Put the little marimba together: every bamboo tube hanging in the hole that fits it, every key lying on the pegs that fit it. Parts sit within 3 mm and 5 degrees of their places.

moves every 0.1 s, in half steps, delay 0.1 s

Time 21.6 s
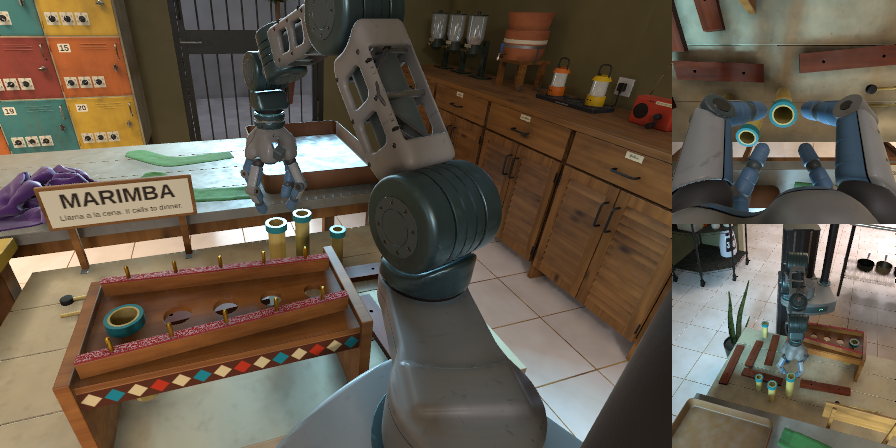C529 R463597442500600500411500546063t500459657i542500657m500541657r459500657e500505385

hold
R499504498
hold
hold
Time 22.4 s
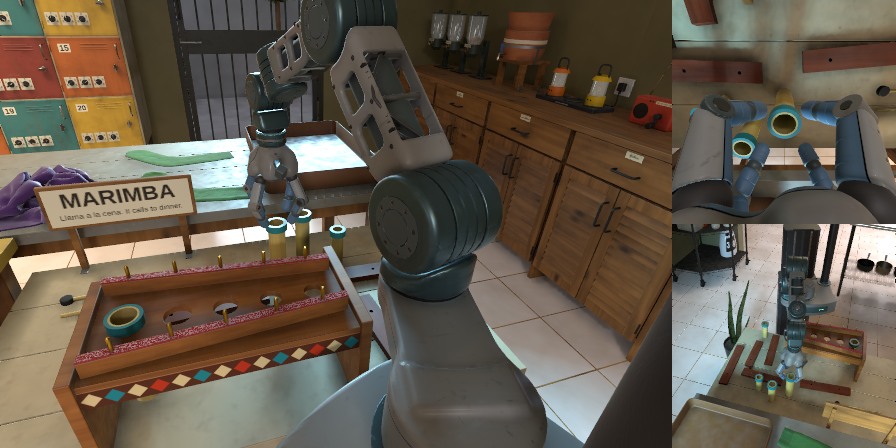C529 R463607442500600500411500546063t500459657i542500657m500541657r459500657e499508388

R500522500
R500514500
R500506500
hold
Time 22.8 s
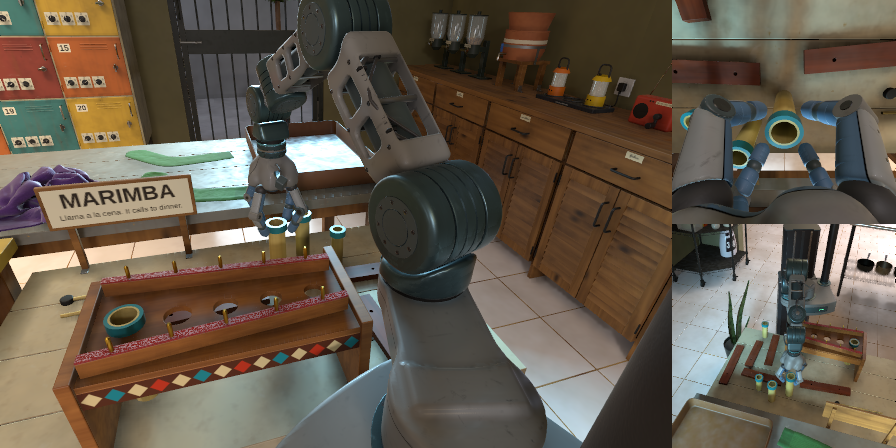C529 R463611442500600500411500546063t500459657i542500657m500541657r459500657e498510389

hold
R500500500t500511500i489500500m500488500r512500500
hold
Rt500507500i493500500m500493500r507500500
Rt500503499i494500498m500494498r506500498
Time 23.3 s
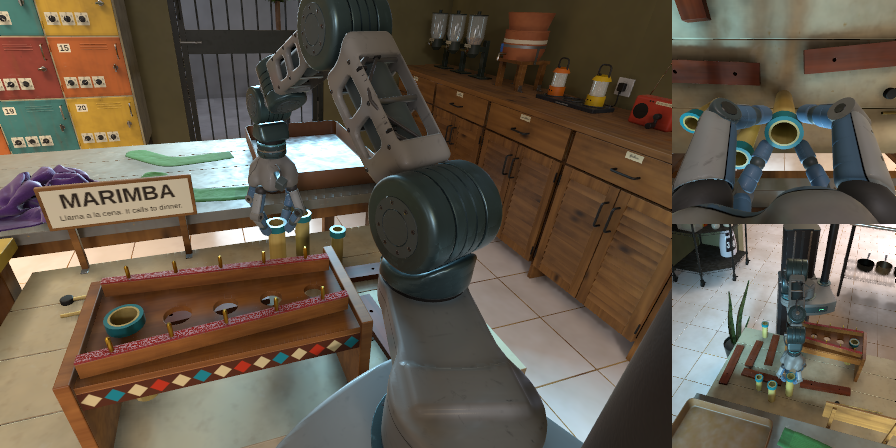C529 R463611442500600500411500546046t500468657i533500657m500533658r467500658e498510389

Rt500506498i489500496m500488496r511500496
Rt500511496i482500493m500482493r518500493
R500488500
R500470500i484500494
R499446498
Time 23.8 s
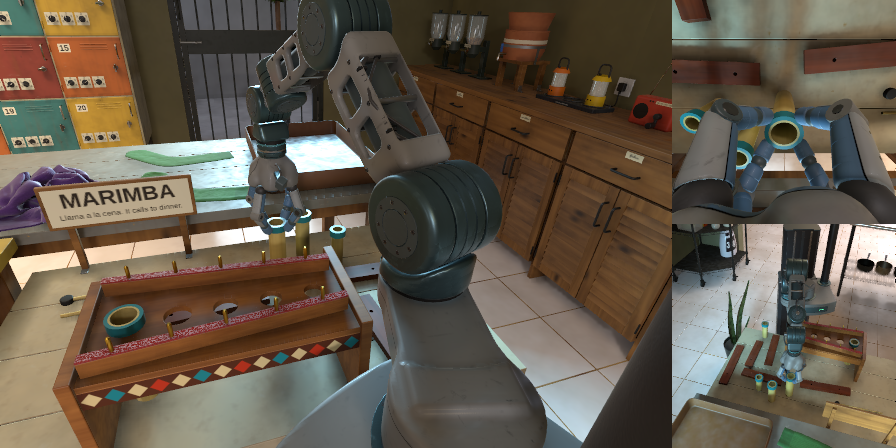C529 R463610442500600500411500546042t500469656i531500657m500531657r469500657e498510389

R500424496499496498500
R497406488499494498500
R493394479500492500500
R489392465500492500500
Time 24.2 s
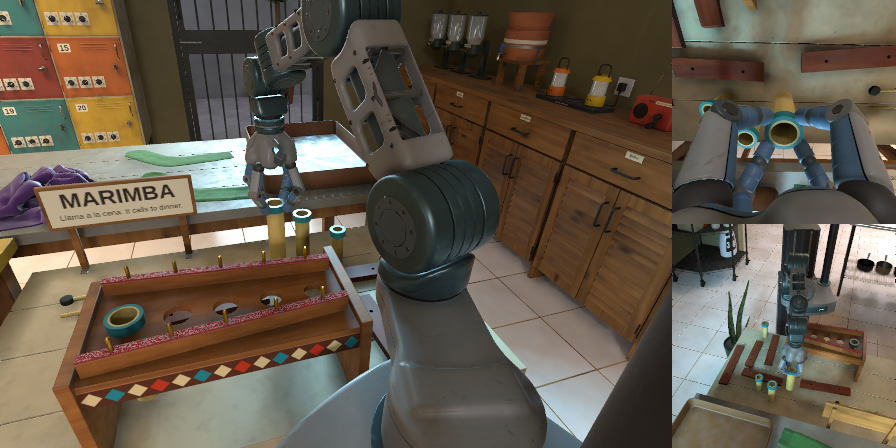C529 R463596441500600500410500544042t500469656i531500657m500531657r469500657e500505384

R486396449497492499500
R480408435497490499500
R477418423500490500500
R474430411500492500500
